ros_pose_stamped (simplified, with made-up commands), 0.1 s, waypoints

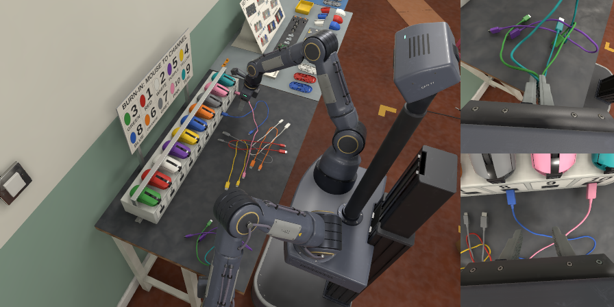R 533 -361 87, 23 2 -97, 2 -100 -2, 50. L 325 367 49, 28 -68 -68, -92 -38 0, 3. Base. Camera 154 716 1187, 23 -57 -79, -92 -40 2
right_pose: {position: {x: 0.5330, y: -0.3613, z: 0.0869}, orientation: {x: -0.993, y: -0.010, z: -0.115, w: 0.011}}
right_gripper: {position: 0.0500}
left_pose: {position: {x: 0.3254, y: 0.3667, z: 0.0494}, orientation: {x: 0.763, y: -0.509, z: 0.331, w: 0.222}}
left_gripper: {position: 0.0031}
base: {forward: 0.0000, left: 0.0000, turn_left: 0.000}

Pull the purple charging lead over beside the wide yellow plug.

right_pose: {position: {x: 0.5165, y: -0.2987, z: 0.0872}, orientation: {x: -0.993, y: -0.008, z: -0.119, w: 0.003}}
left_pose: {position: {x: 0.3253, y: 0.3661, z: 0.0499}, orientation: {x: 0.763, y: -0.507, z: 0.334, w: 0.223}}
left_gripper: {position: 0.0000}
base: {forward: 0.0001, left: 0.0000, turn_left: 0.000}
